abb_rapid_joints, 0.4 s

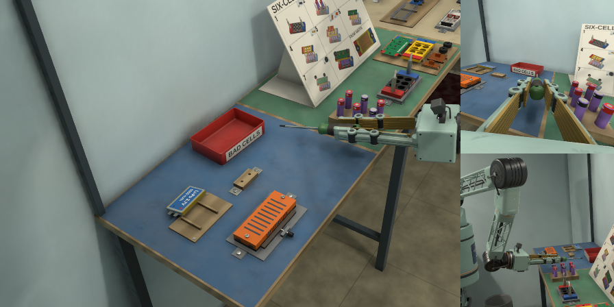R joints 56 76 137 -69 -93 -29, 586 -265 65, 96 24 -16, 24 -97 -5, 32. Torso joints 220. Base. Camera 186 601 771, 52 -58 -63, -78 -61 -8
MoveAbsJ [56.2,76.5,137.3,-68.6,-92.7,-28.7], vmax, fine, tool0;
g_MoveTo 31.8;
Set_torso [220.3];
Set_base [0.0,0.0,0.0];

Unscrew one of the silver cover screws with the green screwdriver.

MoveAbsJ [50.4,64.8,140.0,-59.6,-83.0,-11.3], vmax, fine, tool0;
g_MoveTo 0.0;
Set_base [0.0,-0.1,0.0];
